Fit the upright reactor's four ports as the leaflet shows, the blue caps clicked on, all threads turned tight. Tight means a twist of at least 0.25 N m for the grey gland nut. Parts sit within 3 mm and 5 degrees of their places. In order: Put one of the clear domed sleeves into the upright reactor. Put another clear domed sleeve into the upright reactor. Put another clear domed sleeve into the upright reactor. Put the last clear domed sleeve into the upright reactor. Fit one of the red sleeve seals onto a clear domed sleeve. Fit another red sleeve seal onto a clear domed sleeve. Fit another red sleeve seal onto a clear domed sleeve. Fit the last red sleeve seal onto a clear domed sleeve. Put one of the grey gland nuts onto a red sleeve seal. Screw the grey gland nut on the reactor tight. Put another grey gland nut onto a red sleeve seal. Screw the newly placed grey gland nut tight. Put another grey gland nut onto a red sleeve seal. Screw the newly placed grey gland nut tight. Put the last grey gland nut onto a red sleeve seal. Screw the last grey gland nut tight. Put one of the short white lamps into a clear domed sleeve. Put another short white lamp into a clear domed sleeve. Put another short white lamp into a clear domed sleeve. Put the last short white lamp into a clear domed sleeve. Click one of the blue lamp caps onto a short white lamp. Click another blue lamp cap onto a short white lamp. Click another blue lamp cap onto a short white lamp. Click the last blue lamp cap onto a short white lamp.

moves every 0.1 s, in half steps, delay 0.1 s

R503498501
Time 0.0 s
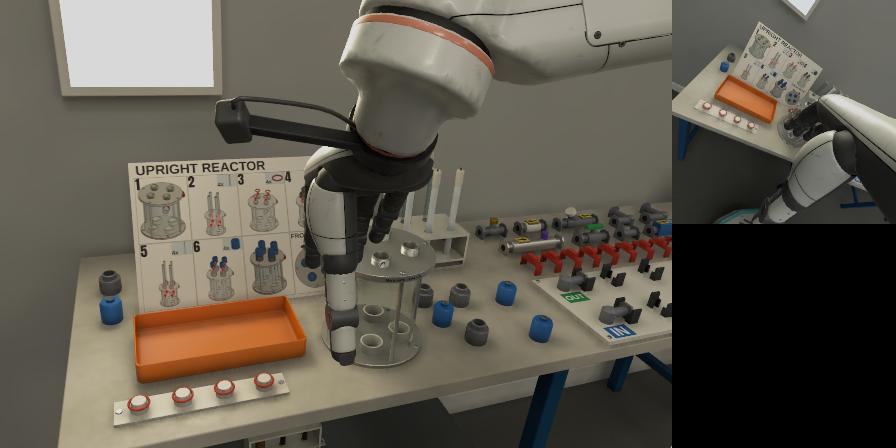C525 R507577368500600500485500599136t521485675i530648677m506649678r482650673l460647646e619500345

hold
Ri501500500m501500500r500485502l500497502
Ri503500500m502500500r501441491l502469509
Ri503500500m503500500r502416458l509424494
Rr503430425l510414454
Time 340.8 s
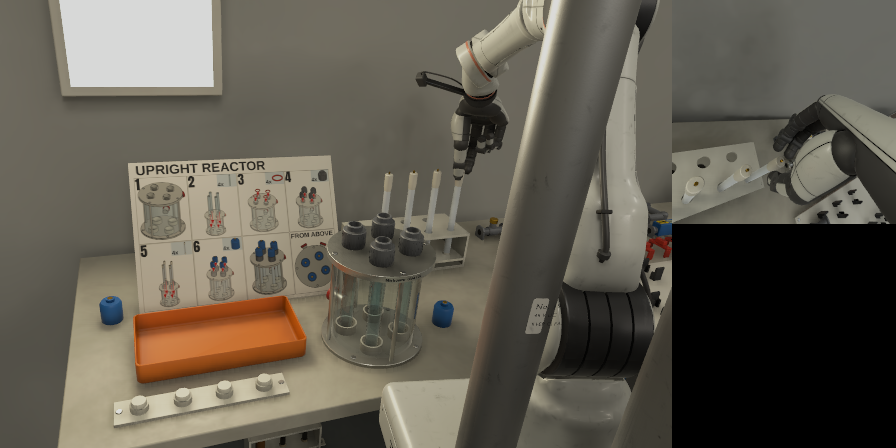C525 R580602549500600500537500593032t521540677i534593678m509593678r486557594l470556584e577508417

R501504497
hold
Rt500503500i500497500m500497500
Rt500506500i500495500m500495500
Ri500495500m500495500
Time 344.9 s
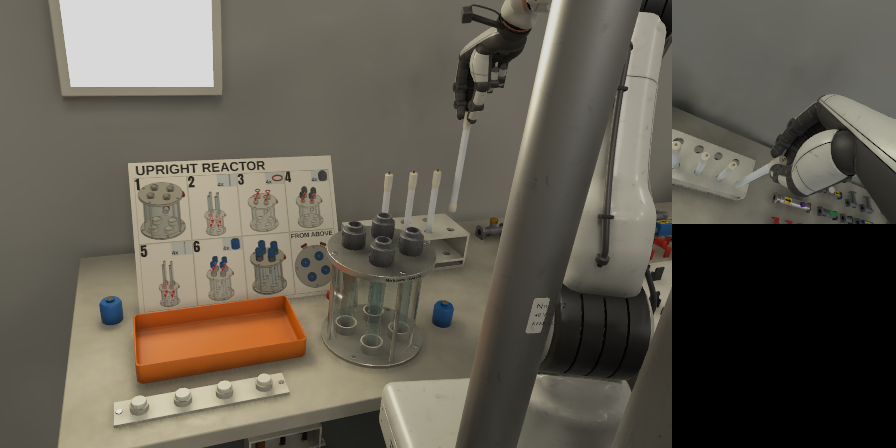C525 R578568543500600500485500599008t522551676i534580678m509580678r485561579l469559572e580505407

R453464414498522501500
R453464414498520501500
R455464413497520499500t500512496m500494497
R454464411497520499500
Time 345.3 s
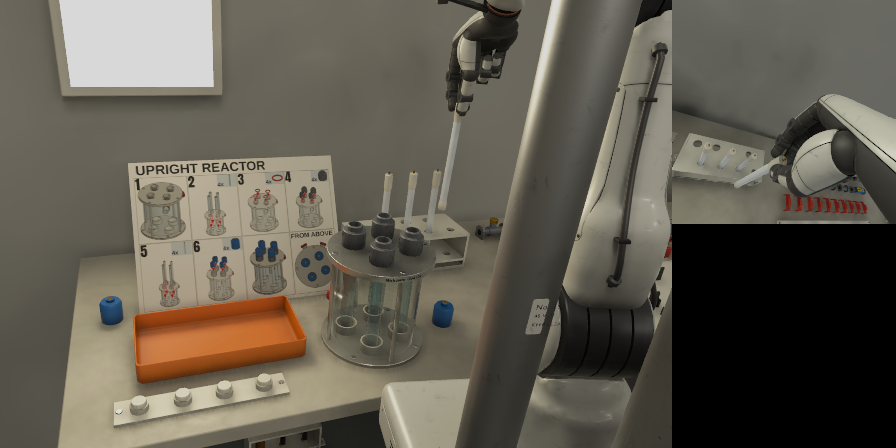C525 R568560525499600501501499600008t522551676i534580678m509580678r485561579l469559572e578501388

R452464412497520499500
R453464414497520499500
R455464413496520500500
R455464413496520502500
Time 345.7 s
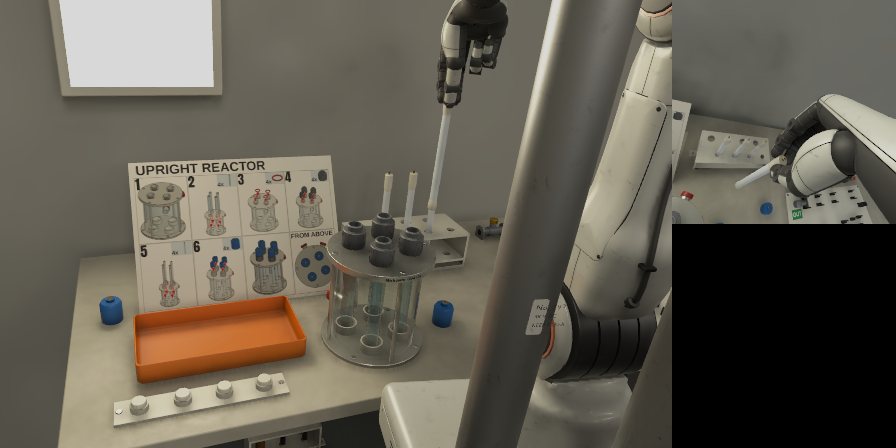C525 R556552503500600502519498598007t522551676i534580678m509580678r485561579l469559572e581501368

R454464416496520502500
R454464416496520500500
R453466414496520500500
R453466414496520500500
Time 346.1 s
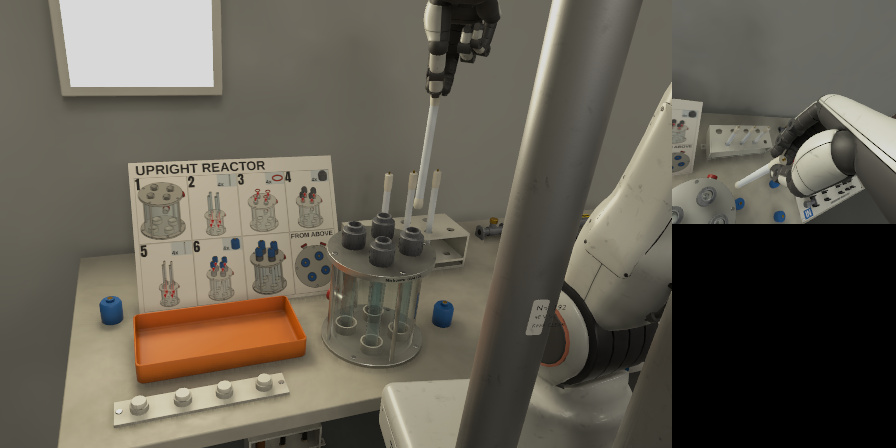C525 R546544484500600502534499594007t522551676i534580678m509580678r485561579l469559572e589503361

R453464414496520500500
R452466417496520500500
R457482423496520500500
R463504436496520500500
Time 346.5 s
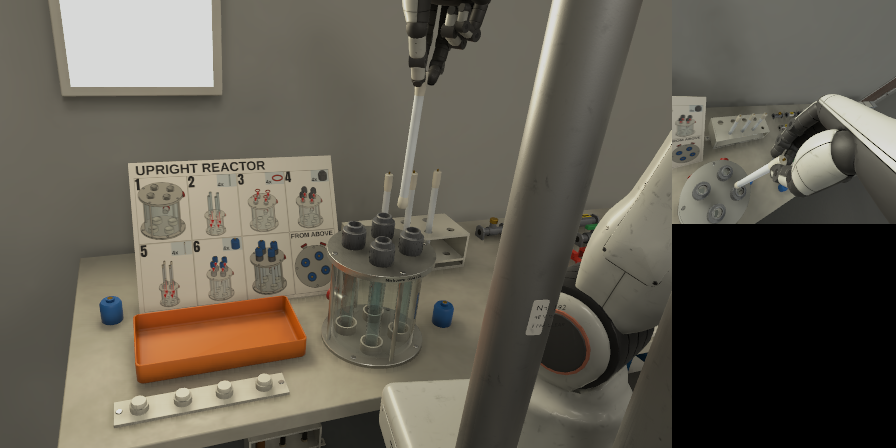C525 R536537466500600502549498587007t522552676i534580678m509580678r485561579l469559572e595503364

R474524457496518500500
R487538478496514500500
R496532493494508501500
hold
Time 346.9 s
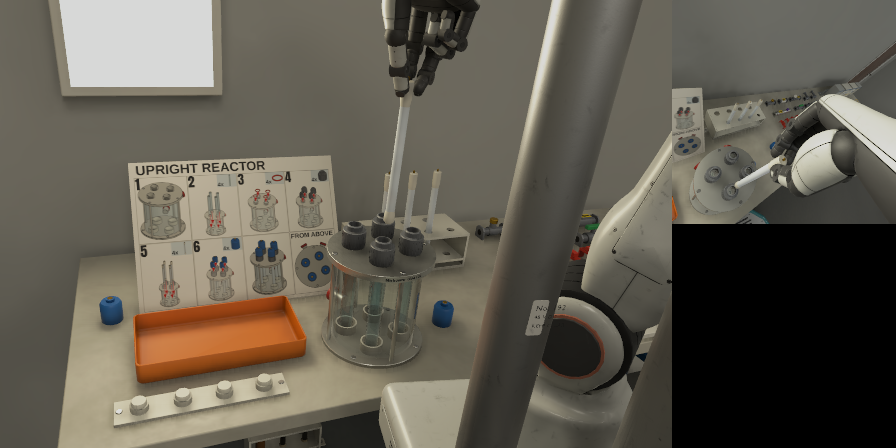C525 R532542457500600501559499580007t522551676i534580678m509580678r485561579l469559572e596503366

hold
hold
hold
R503500501
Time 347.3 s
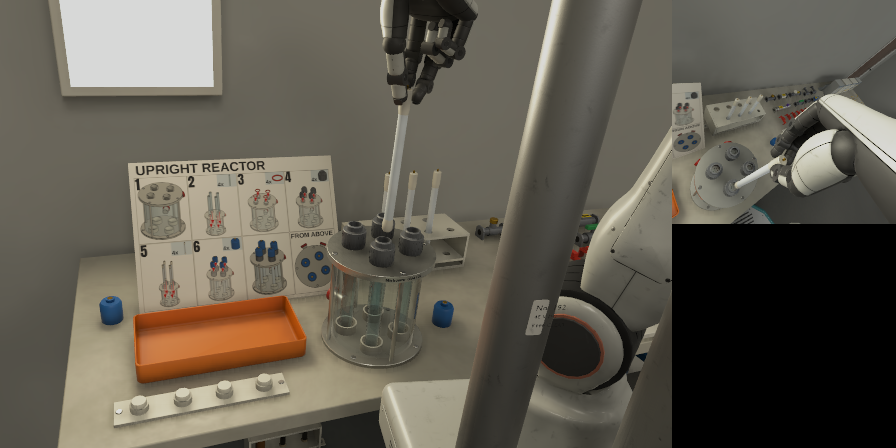C525 R531543457500600500560500580007t522552676i534580678m509580678r485561579l469559572e595503366

R503502501
hold
hold
R501500502
R499508503
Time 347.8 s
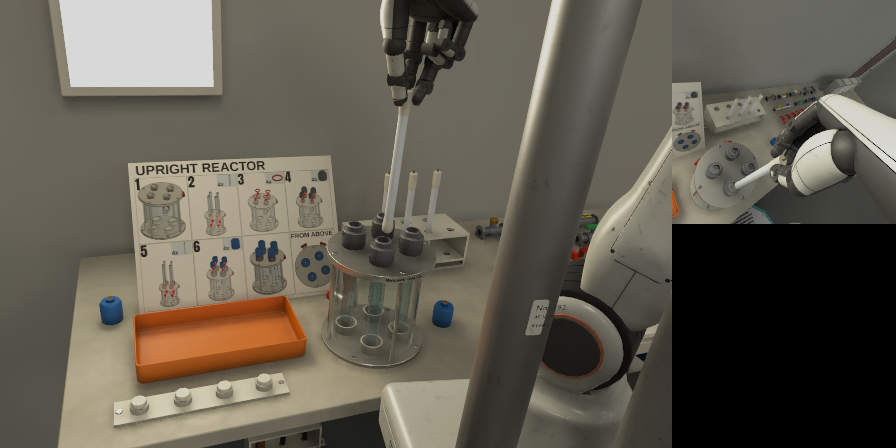C525 R531544457500600500560501580007t522552676i534580678m509580678r485561579l469559572e595503366

R496516502
R496512502
hold
R502498499
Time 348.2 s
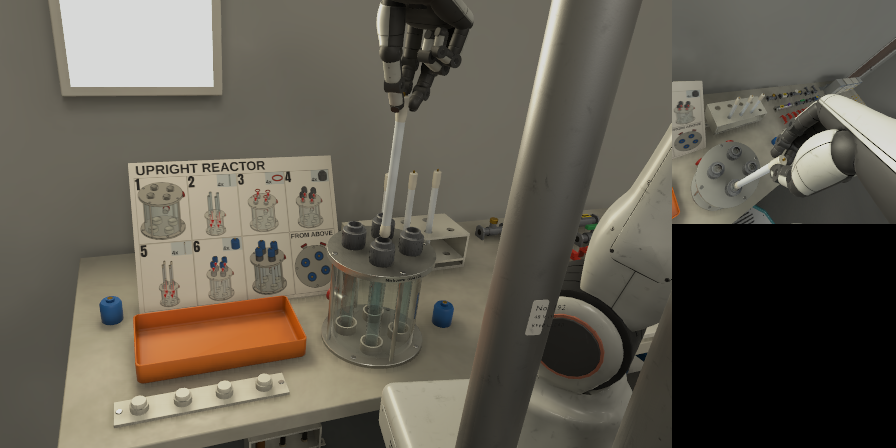C525 R531546458500600500560500580007t522552676i534580678m509580678r485561579l469559572e595503367

hold
hold
hold
R500506500
R500514500
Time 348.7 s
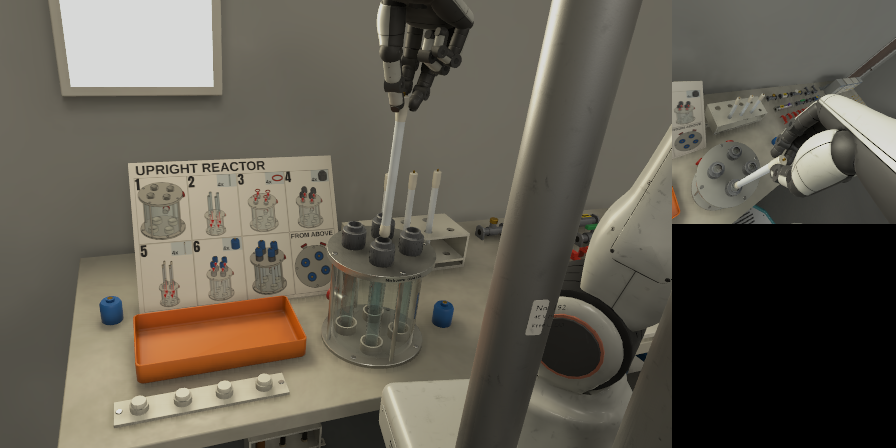C525 R531546458500600500560500580007t522552676i534580678m509580678r485561579l469559572e595503367

R502520499
R502522499
R502512499
R503504501t499511497i499495499
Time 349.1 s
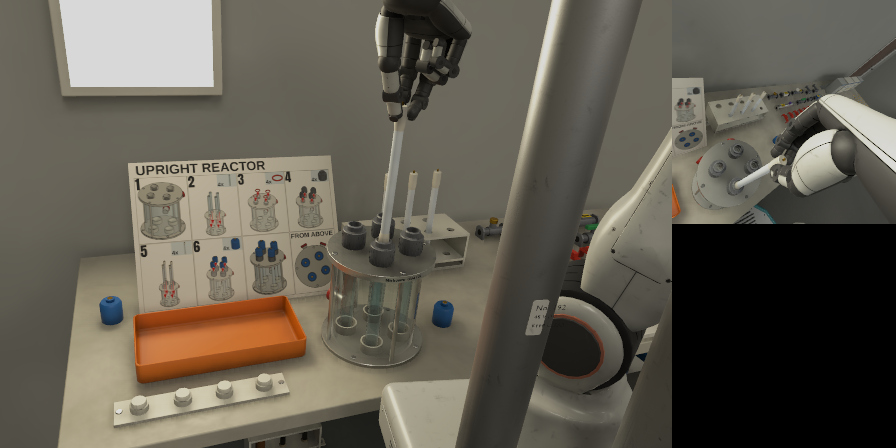C525 R530550458500600500560500580007t522552676i534580678m509580678r485561579l469559572e596503366

hold
hold
R500520500
R499544498
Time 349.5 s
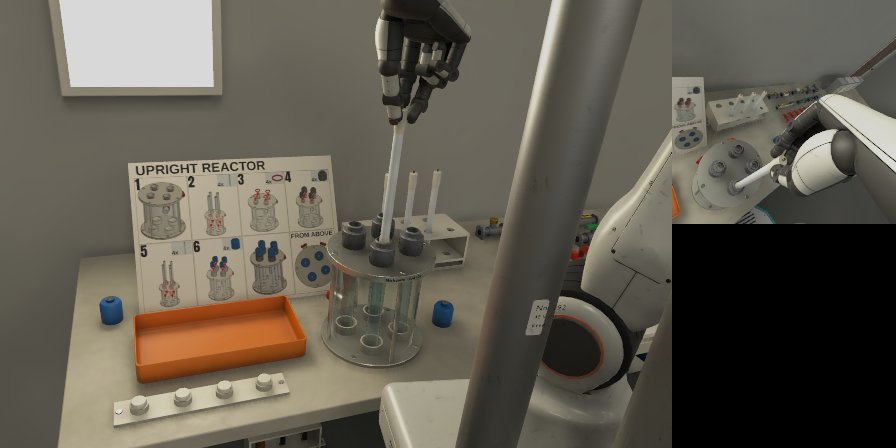C525 R531551458500600500560500580008t521551676i534580678m509580678r485561579l469559572e596503366

R496564497
R496574496
R496580496
R496580496
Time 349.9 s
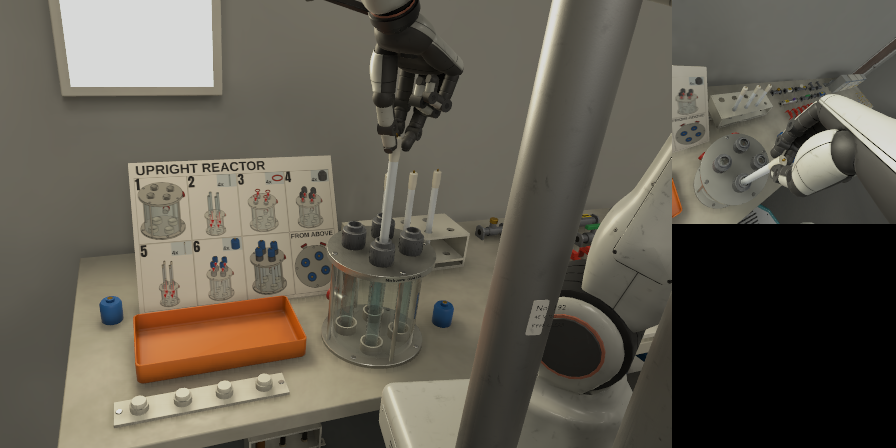C525 R529566457500600500560500580008t521551676i534580678m509580678r485561579l469559572e596503366

R498586496
R501594497
R502590499
R502580499
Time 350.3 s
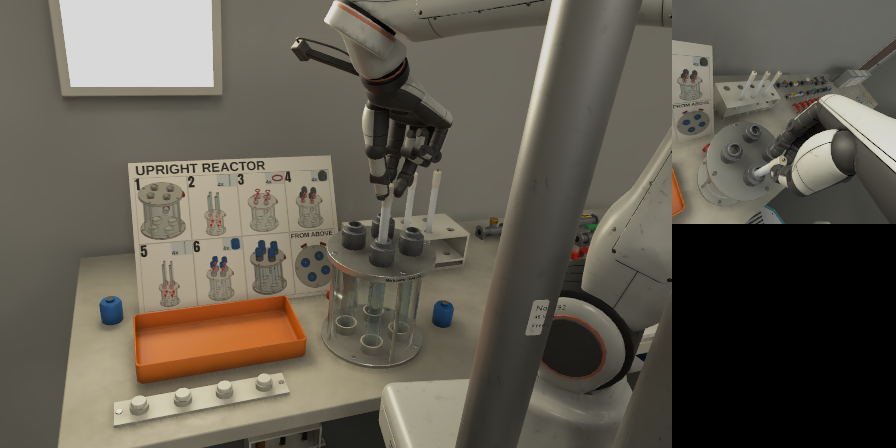C525 R529583457500600500560500580008t521551676i534580678m509580678r485561579l469559572e595503367

R503558501t501512496
R502540499
R502530499
R500526500
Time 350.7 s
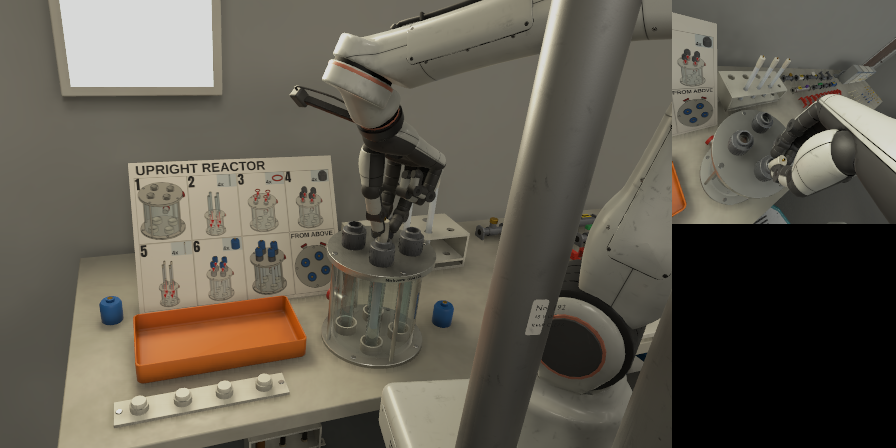C525 R529598457500600500560500580007t521551676i534580678m509580678r485561579l469559572e593502369

R500516500
hold
hold
R499502498500498500500t500505499i500497499m500497499
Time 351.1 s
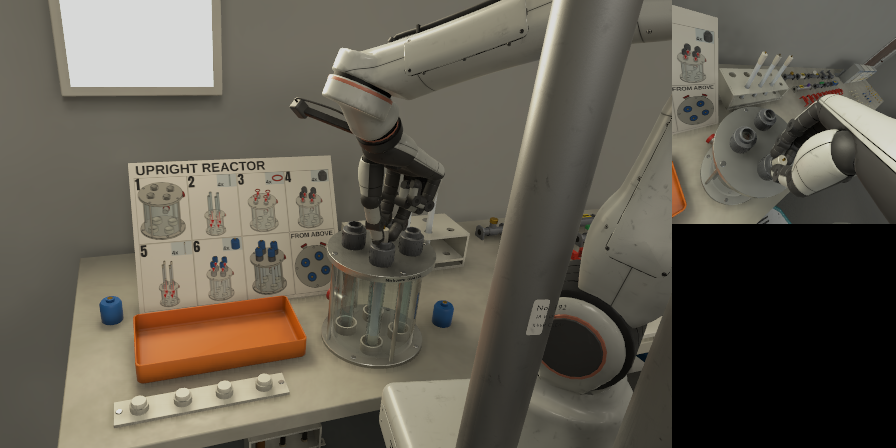C525 R529601457500600500560500580007t521552676i534580678m509580677r485561579l469559572e592502370

R499500498t499500500i500499500m500499500
R500500500498496501500t500499500i500501500m500501500
Rt500498500i499502500m500502500
Rt500498500i499503500m500503500
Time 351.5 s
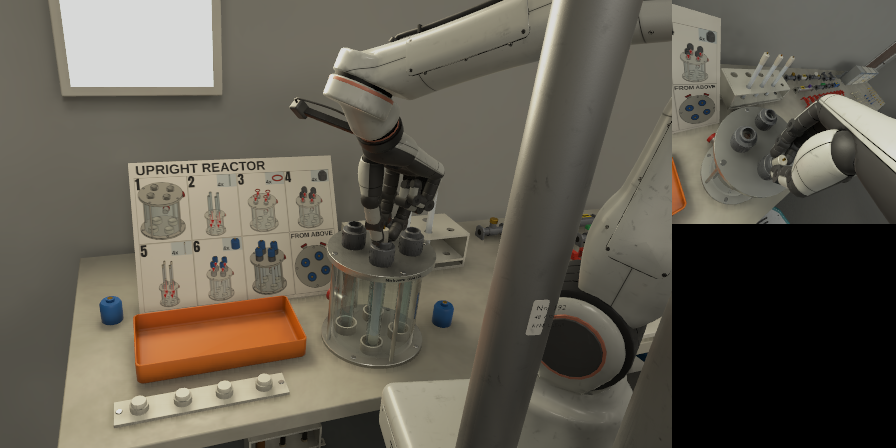C525 R529601457500600499558500581010t521550676i534582678m509581677r485561579l469559572e592502369

Rt500497500i500503500m500503500
Rt500496500i500507500m500506501r500497504l501498504
R502498499i500506499m500507501r501496505
Ri500504499m501507501r501497507l501497508
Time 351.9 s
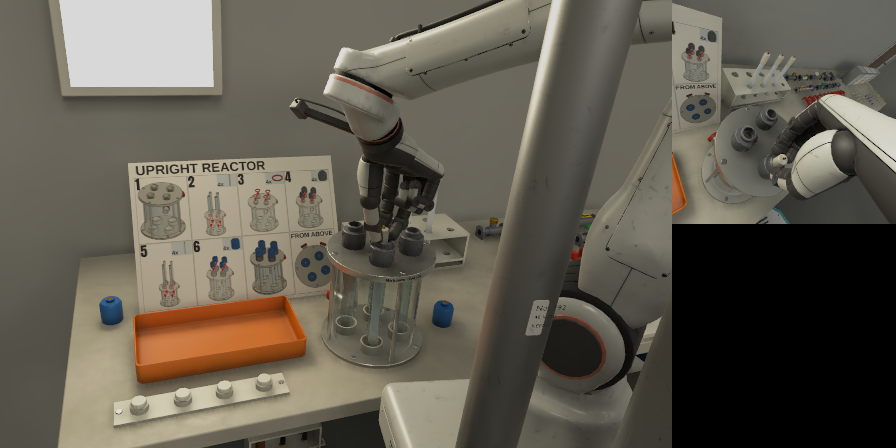C525 R529601457500600499558500581020t521546676i534588678m509586677r486558583l469557575e592502369

Ri500500499r500497506
Ri500499500r500500508
R501490502t500494500i500504500m500504500r499501505l501500502
R504472503500498500500m499503500r500501504l501500503
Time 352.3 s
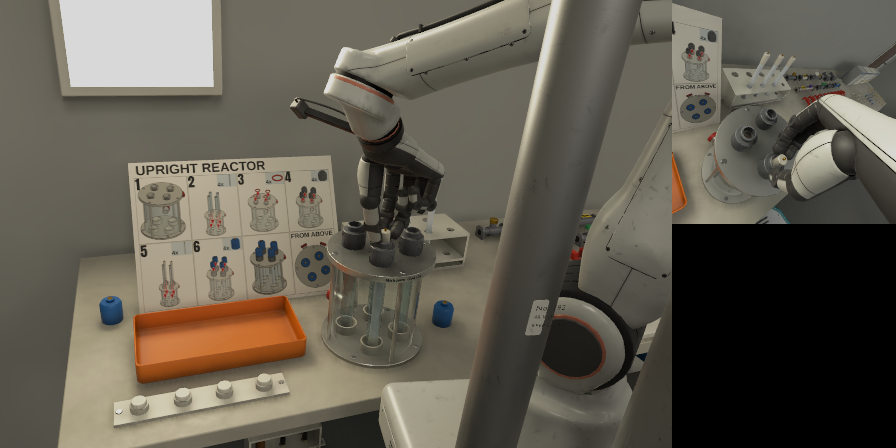C525 R529600457500600499558500581025t521544676i534589678m510592678r486557592l469556581e592502369

R510456515502496499500r500500502
R517444534500494500500l500500502
R526452556500492500500
R536472576500494500500
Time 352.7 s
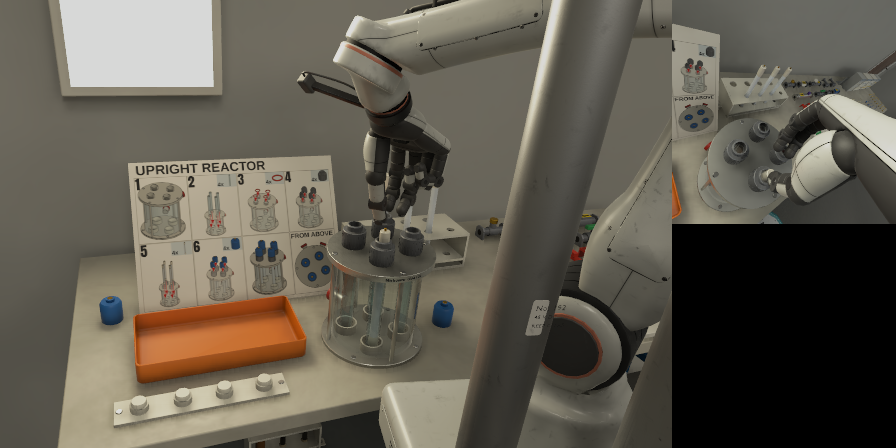C525 R531591462500600499555500584032t521540676i534593677m509594678r486557594l470555584e594503367

R541490587500494500500
R542498593503494501500
R542500593504494500500
R542500589504494498500
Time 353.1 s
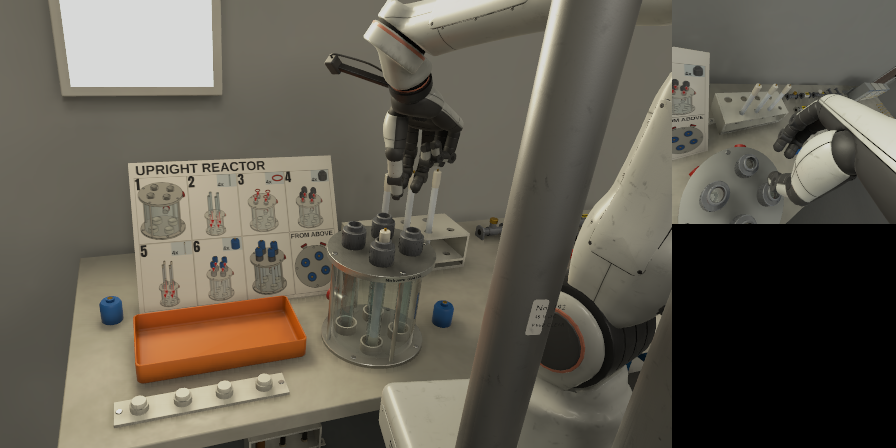C525 R541588484499600498550502587032t521540676i534593677m509594678r486557594l469556584e585501370

R542500589504496498500
R543502590504496500500
R543502590504494500500
R543500590504494500500
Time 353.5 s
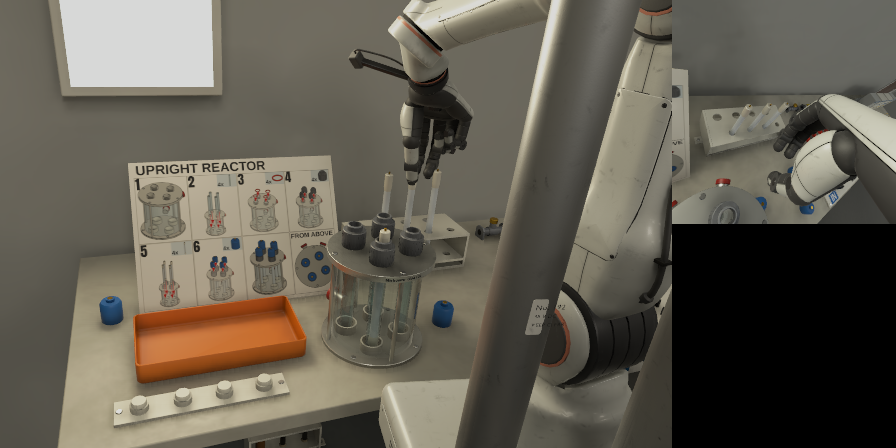C525 R550588504500600498546502589032t521540676i534593677m509594678r486557594l469556584e578500380

R541500591504494498500
R541500591504494498500
R541502591504496500500
R542500589504496500500
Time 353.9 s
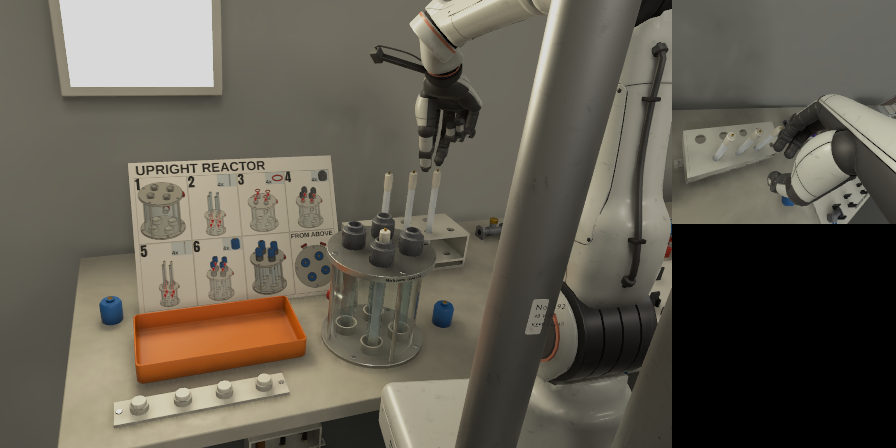C525 R557588522500600498542501591032t521540676i534593677m509594678r486557594l469556584e575501391

R540502585503494501500
R537506580503494501500
R528516562504496500500
R515526535504496498500
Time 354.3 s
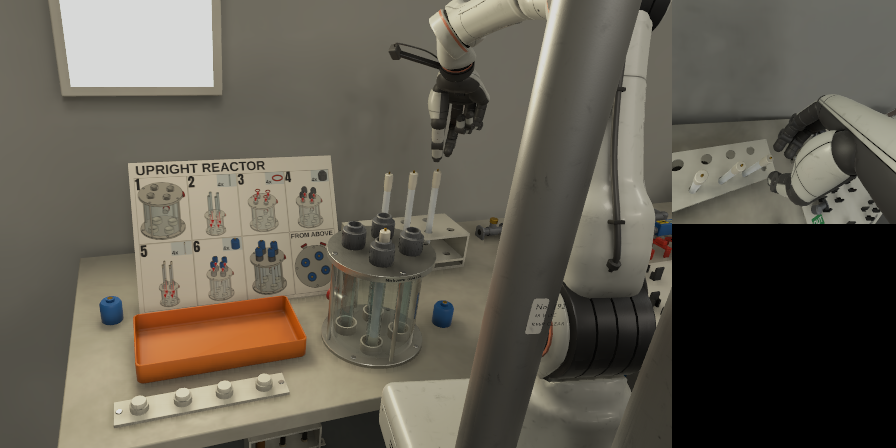C525 R566589540500600498538502592032t521540676i534593677m509594678r486557594l469556584e574504407

R507526514
R502514504
hold
hold
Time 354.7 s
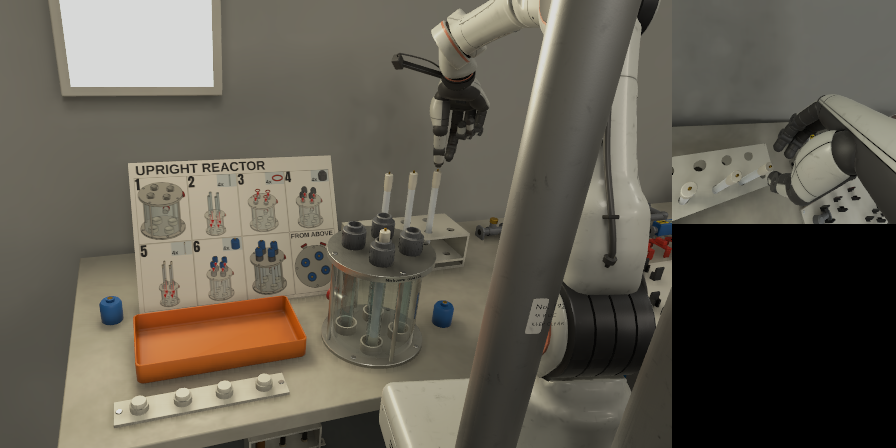C525 R567594544500600499537500593032t521540676i534593677m509594678r486557594l469556584e574506412

hold
hold
R500498496
R499498494
hold
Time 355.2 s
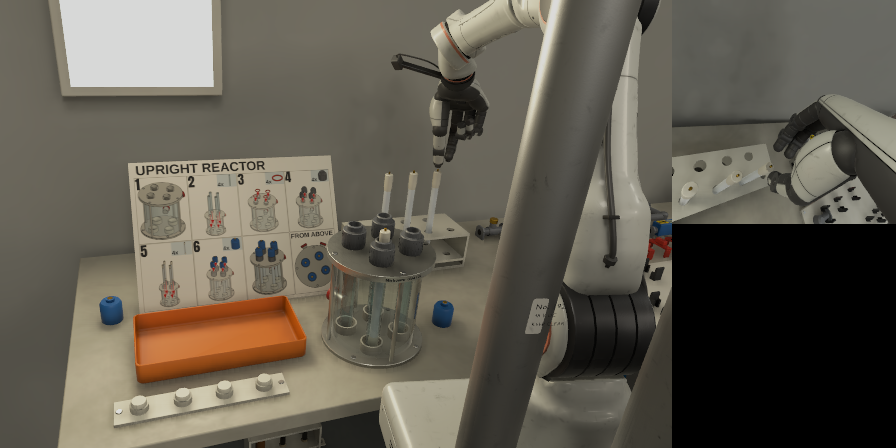C525 R567594544500600500537500593032t521540676i534593677m509594678r486557594l469556584e574506411

hold
hold
R499510498
R499524498
R499532498
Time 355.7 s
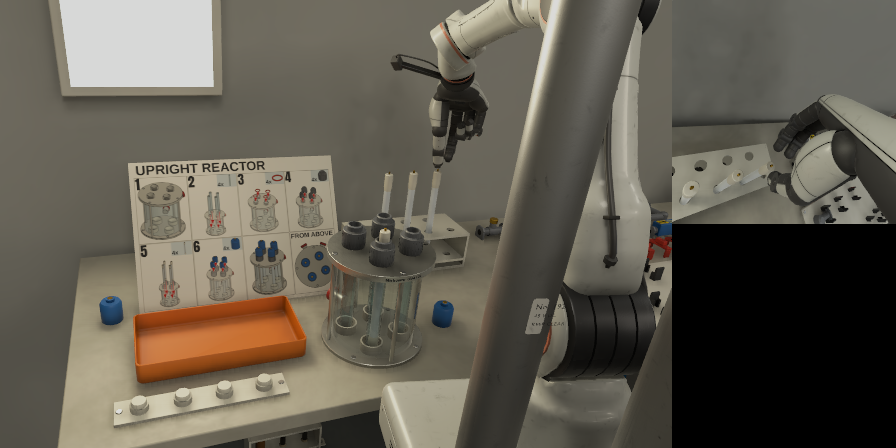C525 R567596543500600499537500593032t521540676i534593677m509594678r486557594l469556584e574506412

R499532498
R501530497
R501522497
R501510497
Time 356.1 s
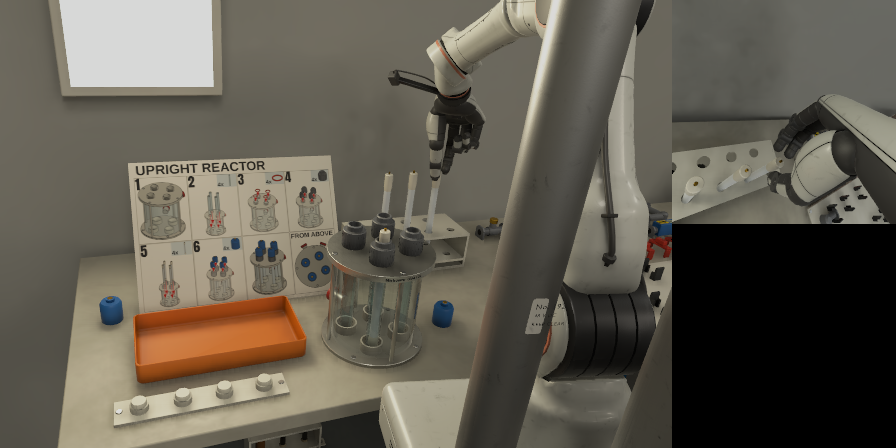C525 R566603543500600499537500593032t521540676i534593677m509594678r486557594l469556584e573507414

hold
hold
Rt500502500i500499500m500497500
Rt500504500i500497500m500495500
Rm500495500
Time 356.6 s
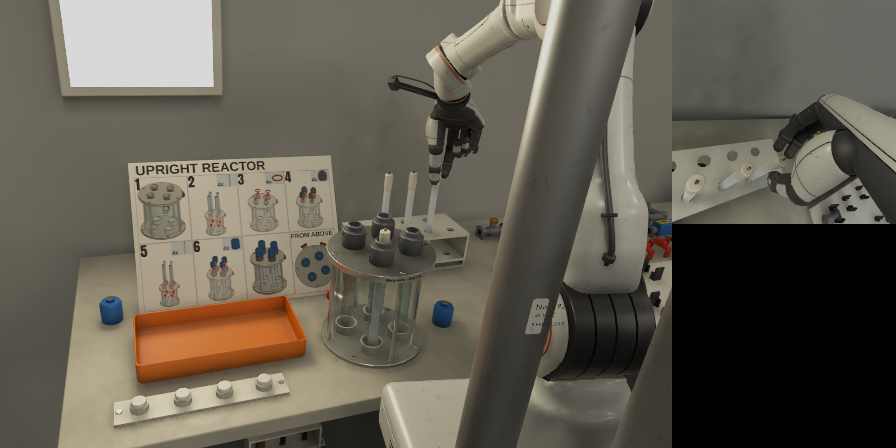C525 R566604543500600500537500593032t521540676i534593677m509593678r486557594l469556584e573507414

Rt500504500i500497500m500495500
Rt500503500i500497500m500495500
Rt500503501i500497501m500495500
Rt500503501i500497501m500495500
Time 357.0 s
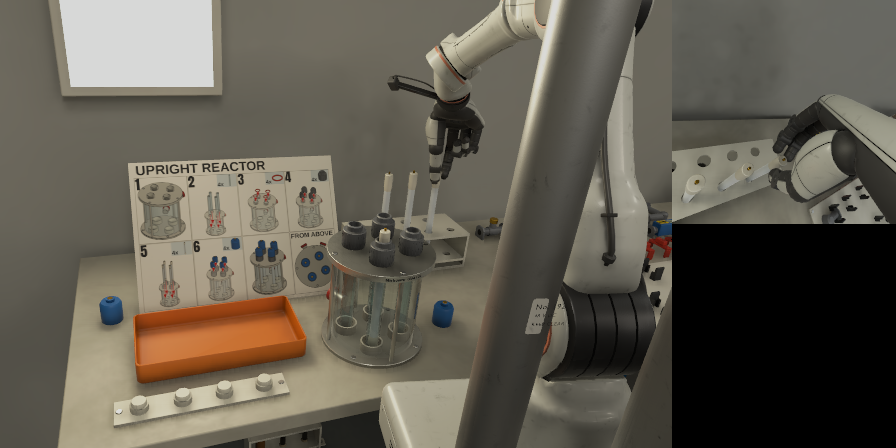C525 R566604543500600500537500593021t521545676i534589678m508586678r486557594l469556584e573507414

Rt500504500i500496500m500495500
Rt500506500i500494500m500495500
Rt500506500i500494500m500495500
Rt500501500i500494500m500499500
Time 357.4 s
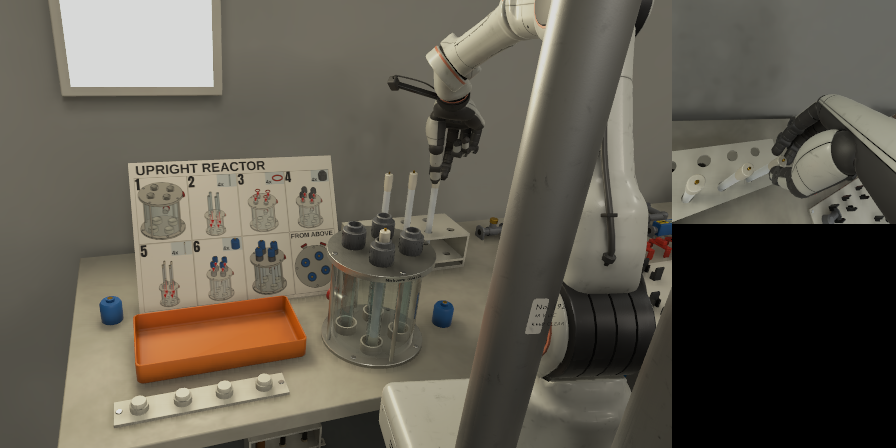C525 R566604543500600500537500593011t521549677i534583678m509580679r486557594l469556584e573507414

Ri500493499
Rt500508498i499497499m500496498
Rt501514496i499498498m500494497r500500496l501501497
Rl501501496
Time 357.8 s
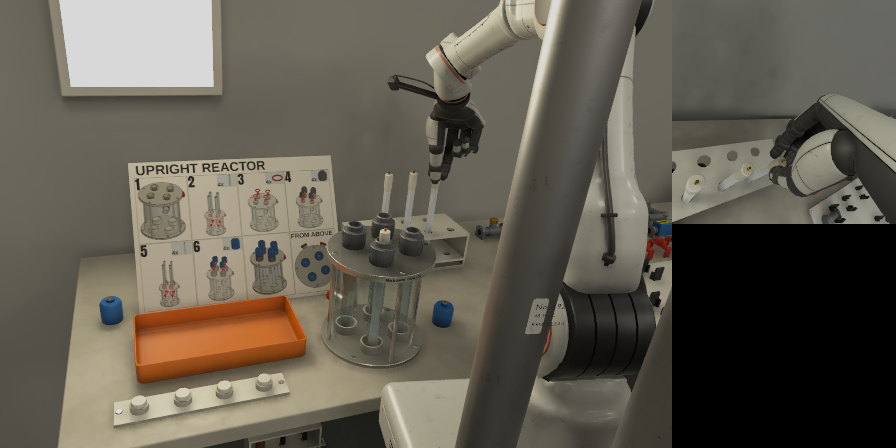C525 R566604543500600500537500593009t521550677i534580679m509579678r486557594l469556584e573507414

Ri499496499r500500496
Ri499495499r500500496l501501497
Rt501510497r500500496l501501497
hold
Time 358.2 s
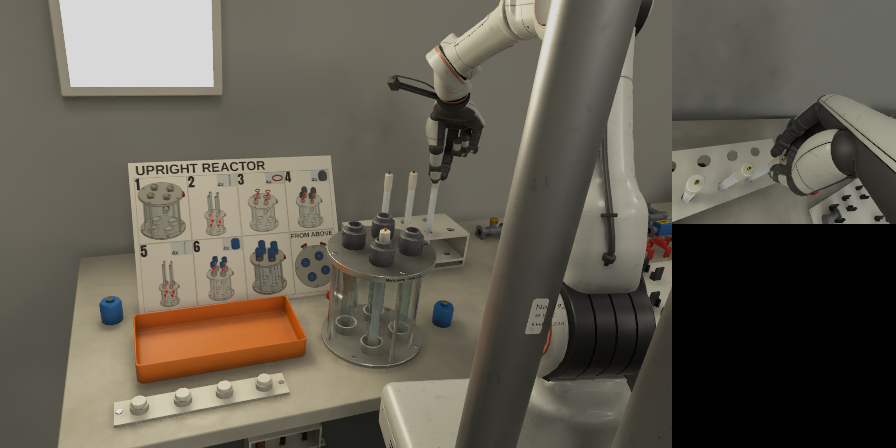C525 R566604543500600500537500593008t521551677i534581679m509580678r486557588l470557579e573507414

Rr500501496l500501497
hold
Rr500501496l500501497
R502496499r499501496l500501497
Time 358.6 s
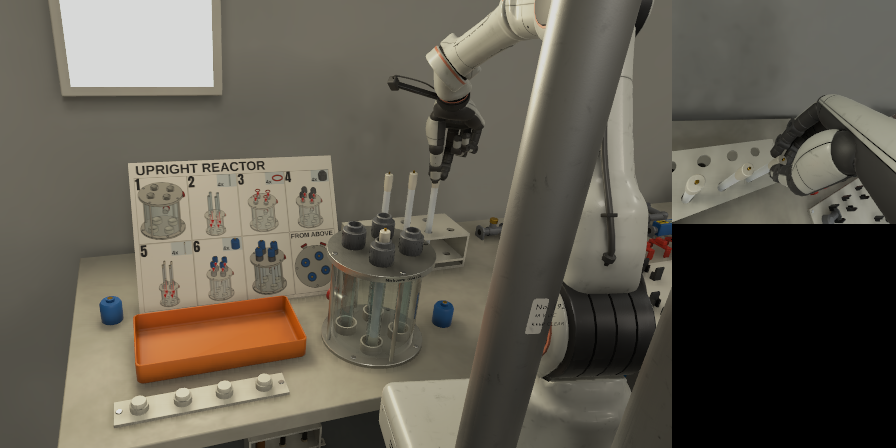C525 R566604543500600500537500593008t522551677i534581678m509580678r486558584l470558576e573507414

hold
hold
Rr500502499l500500499
hold
R501496497501492502500
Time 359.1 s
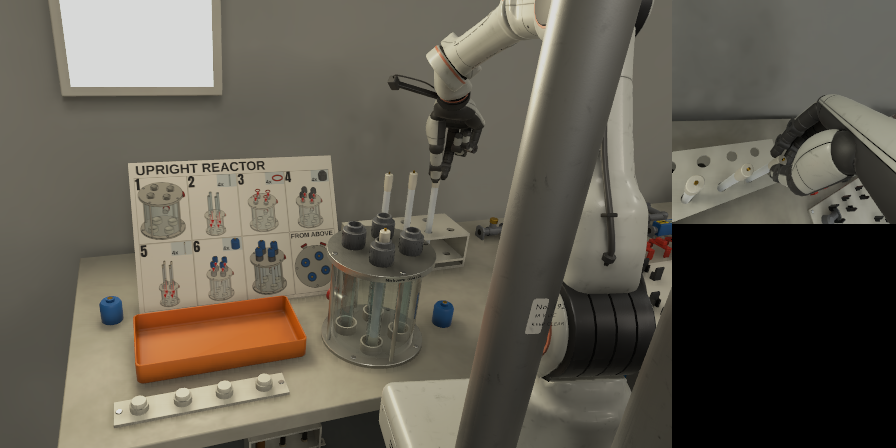C525 R567603544500600500537500593008t522551677i534581679m509580678r486559580l469559573e573507414

R501494497501478502500i499495498r499502499
R504488498500468500500
R504480498500460500500t501513497i499494498m500493498
R502468499500458500500t501514496m500493497
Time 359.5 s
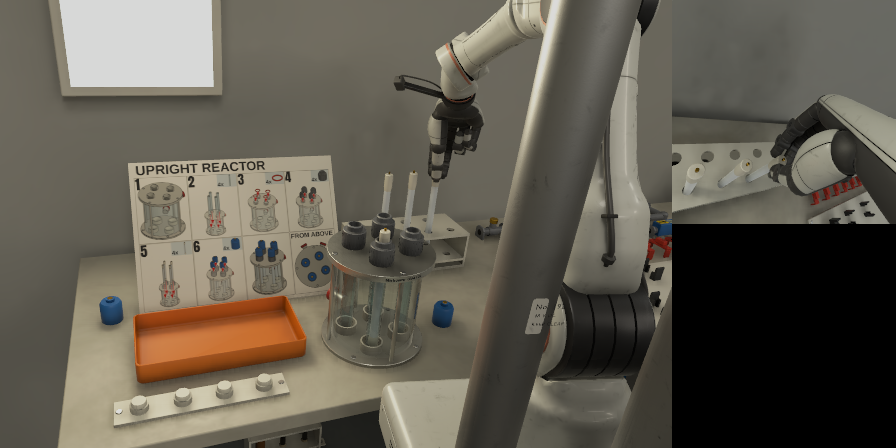C525 R566602543500600499519501598008t522551677i534581678m509579678r485561579l469559572e575506412

R504442498501460502500i498493498
R504416498501462502500m499492496
R504398498501462502500
R502392499499466503500
